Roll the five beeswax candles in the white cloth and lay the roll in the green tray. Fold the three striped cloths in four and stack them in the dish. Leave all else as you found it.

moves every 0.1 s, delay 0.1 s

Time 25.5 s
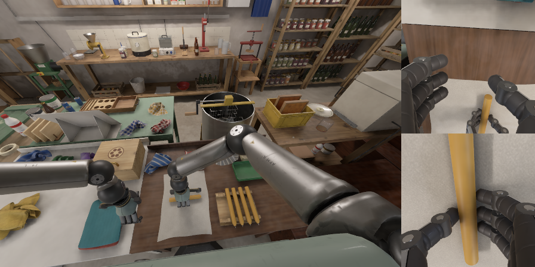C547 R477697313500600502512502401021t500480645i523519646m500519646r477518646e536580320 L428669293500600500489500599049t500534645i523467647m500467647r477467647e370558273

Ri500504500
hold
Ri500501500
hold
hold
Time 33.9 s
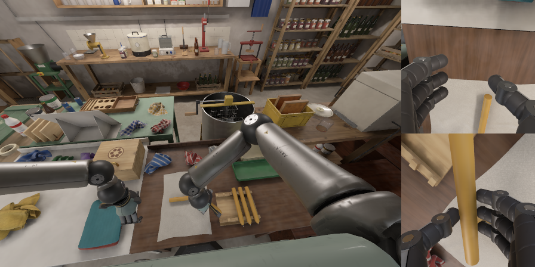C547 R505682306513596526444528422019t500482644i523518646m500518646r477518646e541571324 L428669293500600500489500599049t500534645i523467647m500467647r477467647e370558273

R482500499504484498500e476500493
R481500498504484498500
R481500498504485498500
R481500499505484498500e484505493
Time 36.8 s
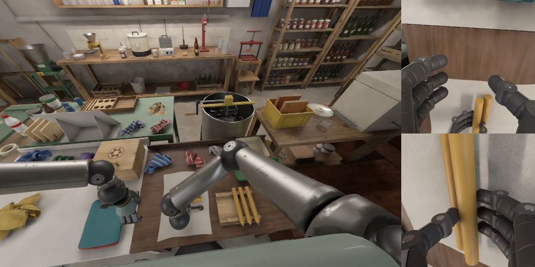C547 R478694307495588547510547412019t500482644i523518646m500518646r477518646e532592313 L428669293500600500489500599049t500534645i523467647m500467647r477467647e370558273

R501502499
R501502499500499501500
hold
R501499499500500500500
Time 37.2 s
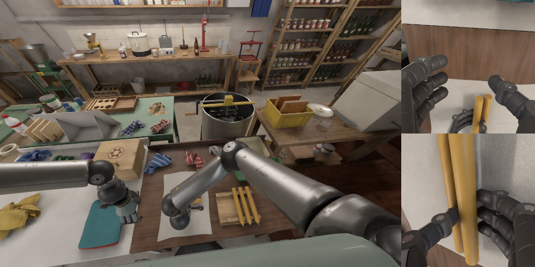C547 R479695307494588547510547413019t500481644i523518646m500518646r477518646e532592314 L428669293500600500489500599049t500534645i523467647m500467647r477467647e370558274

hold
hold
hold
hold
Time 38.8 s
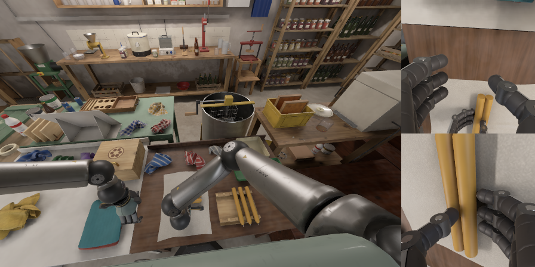C547 R479695307494588547510547412025t500479645i523520647m500520647r477520646e532592313 L428669293500600500489500599049t500534645i523467647m500467647r477467647e370558273

Ri500502500r500502500
hold
hold
Rt500499500
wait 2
R501493498
R502487498
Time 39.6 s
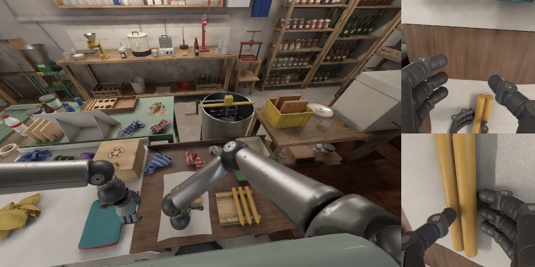C547 R479695307494588547510547412029t500476645i523522647m500522647r477522646e532592314 L428669293500600500489500599049t500534645i523467647m500467647r477467647e370558273

R503480497500501500500
R505476497499503500500
R513480498498509502500e503487508
R522488499497514502500e504485509
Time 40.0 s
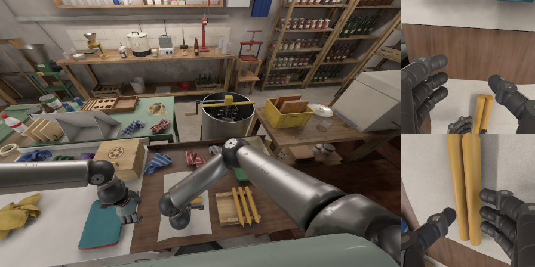C547 R480686306495589546507546412029t500476645i523522647m500522647r477522646e533588316 L428669293500600500489500599049t500534645i523467647m500467647r477467647e370558274

R526494501496516502500e507484510
R526496501495516502500e509484510
R526497501496516502500e510484510
R526497501496516502500e511484509
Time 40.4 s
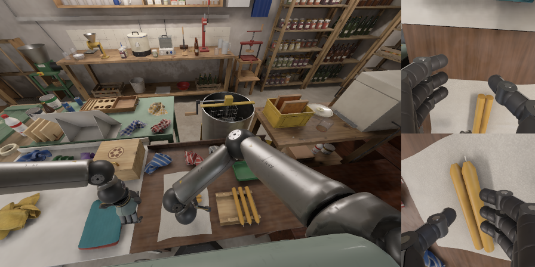C547 R491684306502591540484540410029t500476645i523522647m500522647r477522646e536581320 L428669293500600500489500599049t500534645i523467647m500467647r477467647e370558273

R526497501496517503500e513483509
R526498501496517503500e515484509
R526498501495516502500e521489508
R526497500495515502500e527494507
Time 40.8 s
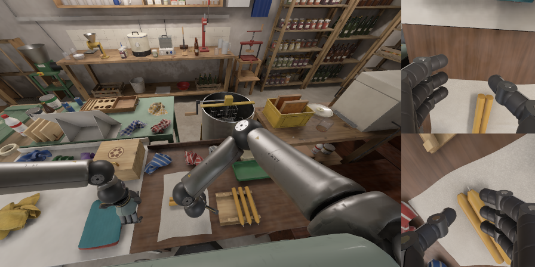C547 R502683307508594533460534415029t500476645i523522647m500522647r477522646e543575324 L428669293500600500489500599049t500534645i523467647m500467647r477467647e370558273

R526497500496516503500
R526498500496516503500
R526498501496516502500
R526497501496516502500
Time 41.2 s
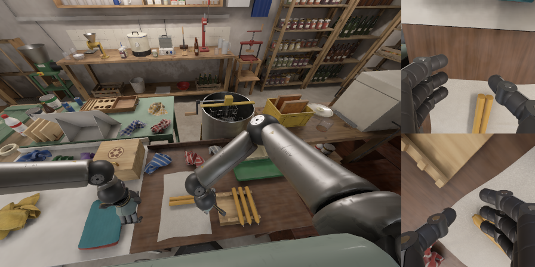C547 R513682307511596524439526425029t500476645i523522647m500522647r477522646e557573326 L428669293500600500489500599049t500534645i523467647m500467647r477467647e369558273

R525497500495516502500
R526498501495516502500
R526498501496516503500
R526498500496516503500
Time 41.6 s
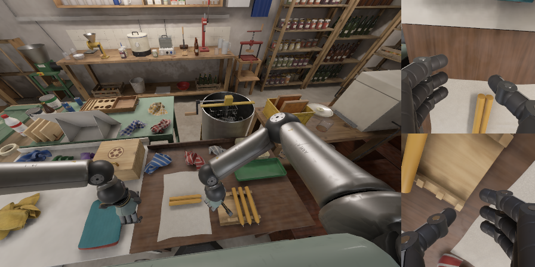C547 R524681308513598515422519441029t500476645i523522647m500522647r477522646e573572325 L428669293500600500489500599049t500534645i523467647m500467647r477467647e369558273

R527498500496516502500
R527498500496516502500
R526499498497516502500
R526500497499517501500
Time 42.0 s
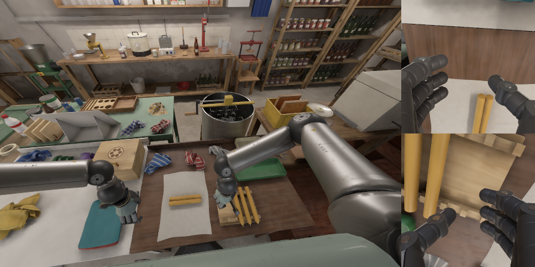C547 R536681309512599506409513461029t500476645i523522647m500522647r477522646e589570322 L428669293500600500489500599049t500534645i523467647m500467647r477467647e369558273

R525502495500517499500
R524504494500516499500
R520510495500513499500
R515515497500509499500
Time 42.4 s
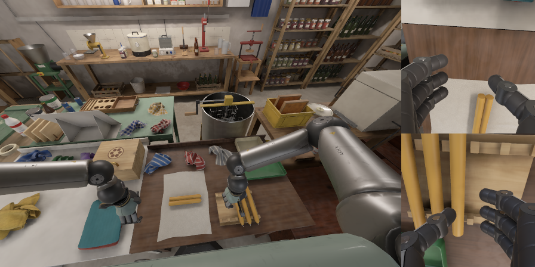C547 R546682307513599502402513484029t500476645i523522647m500522647r477522646e598572318 L428669293500600500489500599049t500534645i523467647m500467647r477467647e369558273

R507516498500505500500
R503513499
R500507499
R500502499
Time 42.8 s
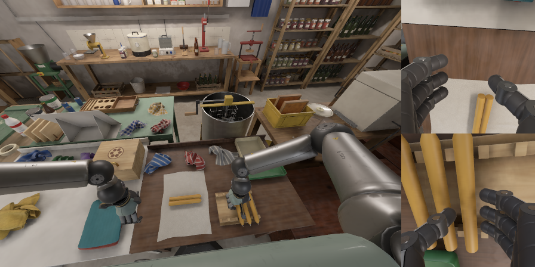C547 R549689307514599501401514491029t500476645i523522647m500522647r477522646e599575316 L428669293500600500489500599049t500534645i523467647m500467647r477467647e369558273

hold
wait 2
R500500499
R500502499
R500503499
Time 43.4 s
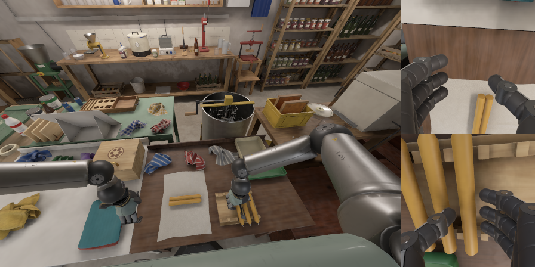C547 R549689307514599501401514491029t500476645i523522647m500522647r477522646e599575316 L428669293500600500489500599049t500534645i523467647m500467647r477467647e369558273

R500504499
R500504499
R500505499
R500504499501500500500
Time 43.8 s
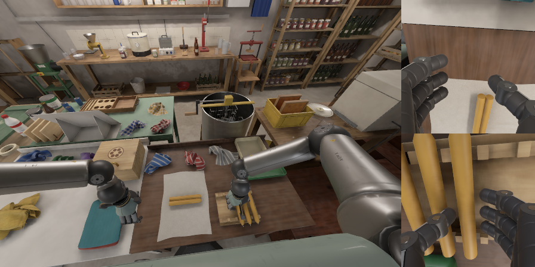C547 R549691307514599501401514491029t500476645i523522647m500522647r477522646e598577316 L428669293500600500489500599049t500534645i523467647m500467647r477467647e369558273

R500503499
R501502499
R501501499
hold
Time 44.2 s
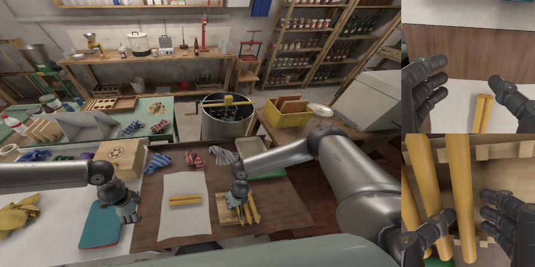C547 R549693307514599502401514491028t500476644i523522647m500522647r477522646e598578316 L428669293500600500489500599049t500534645i523467647m500467647r477467647e369558273

Rt500500501
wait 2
R502500500t500502500i500496500m500496500r500497500
R503501500t500505500i500495500m500495500r500495500
Rt500505500i500495500m500495500
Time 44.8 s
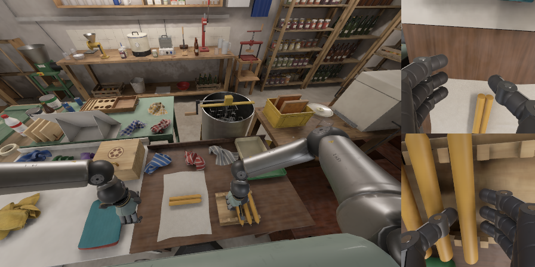C547 R549693307514599502401514491024t500479645i523520647m500520647r477520646e598578316 L428669293500600500489500599049t500534645i523467647m500467647r477467647e369558273

R502500499t500505500i500495500m500495500r500495500
Rt500499500i500495500m500499500r500498500
Rt500504498i500498499m500498499
Rt500508497i500496498m500496498r500497498
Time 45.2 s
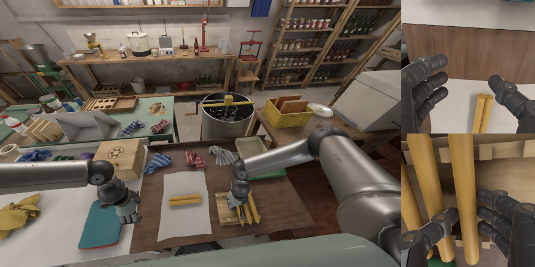C547 R549693307514599502401514491021t500480645i523517647m500518647r477518647e599578315 L428669293500600500489500599049t500534645i523467647m500467647r477467647e369558273

Rt500512496i500495498m500494498r500495498
hold
hold
R500494499r500494498
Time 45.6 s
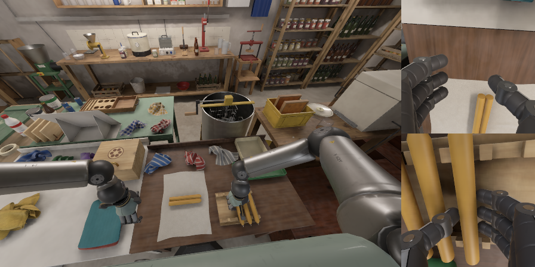C547 R550693307514599502401514491019t500482645i523518647m500518647r477518646e598578315 L428669293500600500489500599049t500534645i523467647m500467647r477467647e369558273

R499488499500499500500i500494498
R495482499500497500500
R490479499500495500500
R481484499500490499500
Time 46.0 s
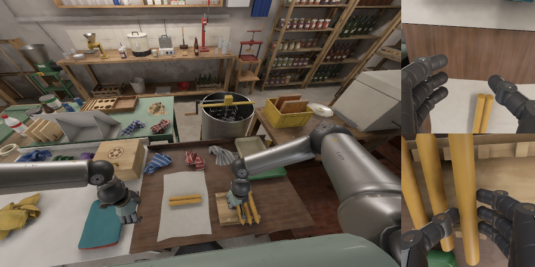C547 R547686307514599502402514487019t500482645i523518647m500518647r477518646e598574317 L428669293500600500489500599049t500534645i523467647m500467647r477467647e369558273

R473490498500486498500
R469494498500484498500e462500515
R468495499500483499500e462499513
R470496499501483499500
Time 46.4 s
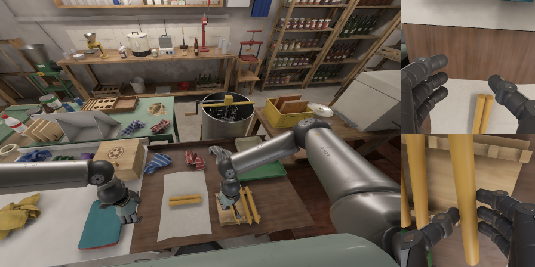C547 R535683306515599506408516464019t500482645i523518647m500518647r477518646e583574322 L428669293500600500489500599049t500534645i523467647m500467647r477467647e369558273

R471496498501483499500
R472497498501483499500
R475498497502484498500
R476499497504484498500e464500503
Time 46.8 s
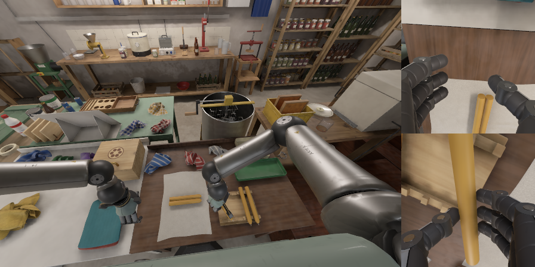C547 R522682306515598511421519442019t500482645i523518647m500518647r477518646e568575325 L428669293500600500489500599049t500534645i523467647m500467647r477467647e369558273

R477500497504484499500e462495502
R478500497504484499500e460491501
R478500497504484498500e462494499
R479500498504484498500e468498497
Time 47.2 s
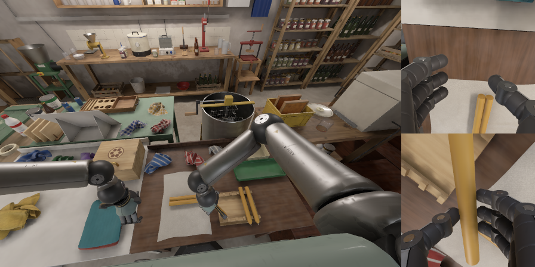C547 R512683305514597521438525426019t500482645i523518647m500518647r477518646e551573325 L428670293500600500489500599049t500534645i523467647m500467647r477467647e370558273

R479500497504484498500
R478500496505484498500
R478500496504484499500
R478500497504484499500
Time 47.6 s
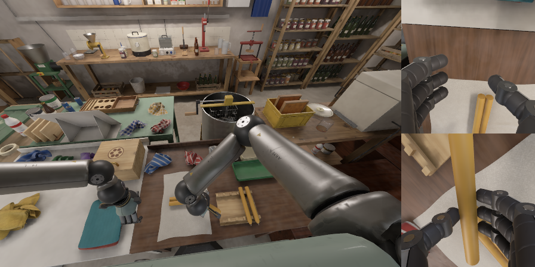C547 R502683304510595530458532415019t500482645i523518647m500518647r477518646e538573323 L428669293500600500489500599049t500534645i523467647m500467647r477467647e370558273

R478500497504484498500
R479500497504484498500
R479499497504484498500
R478499497504484499500e483504491
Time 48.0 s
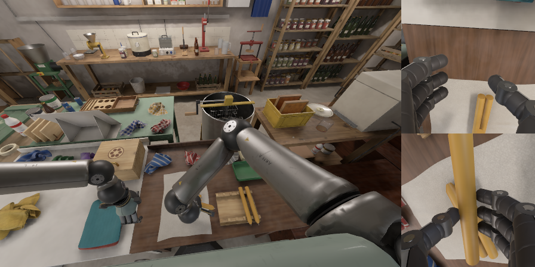C547 R492683303505593538481538409019t500482645i523518647m500518647r477518646e528574319 L428669293500600500489500599049t500534645i523467647m500467647r477467647e370558273

R478500496504484499500e485504492
R479502496504484498500e484504491
R480505497504484498500e490509492
R485512498503488499500e500518493
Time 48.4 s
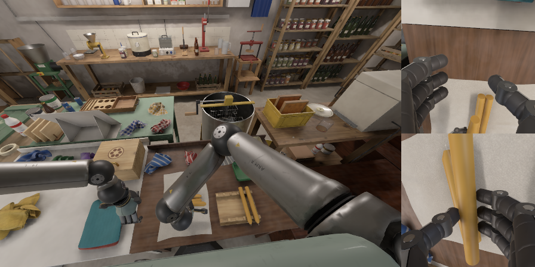C547 R482684302497590544505544410019t500482645i523518647m500518647r477518646e522577316 L428669293500600500489500599049t500534645i523467647m500467647r477467647e370558274

R491518498502493500500e506524494
R497517499501497500500e508521496
R500513499e508516497
R501506499
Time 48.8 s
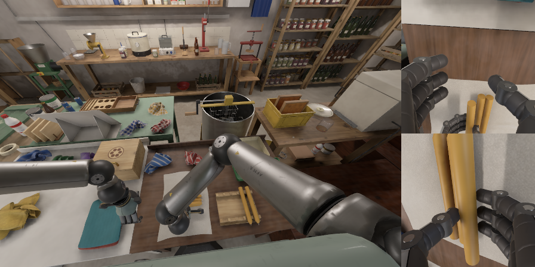C547 R479692301495589545511545411019t500482645i523518647m500518647r477518646e525585313 L428669293500600500489500599049t500534645i523467647m500467647r477467647e370558273

R501501499
hold
R501499499
hold
R501500499e503503500
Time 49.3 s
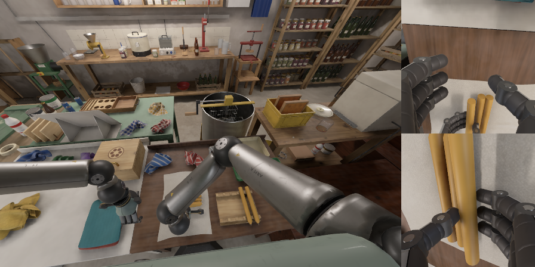C547 R479692302495589545511545411019t500482645i523518647m500518647r477518646e525586313 L428669293500600500488500599049t500534645i523467647m500467647r477467647e370558273

Re506506500
R502501499e508508500
R502502500e507507500
R501503500e505505500
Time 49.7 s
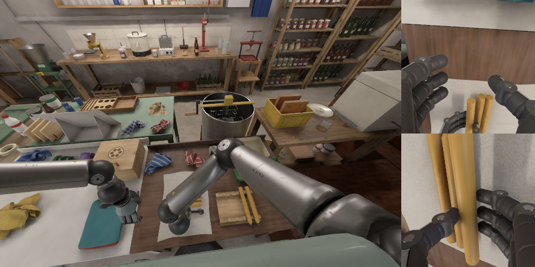C547 R479693302495589545511545411019t500482645i523518647m500518647r477518646e528589313 L428669293500600500489500599049t500534645i523467647m500467647r477467647e370558273

R501503500
R502502500
R502502500e507506500
Re509508499
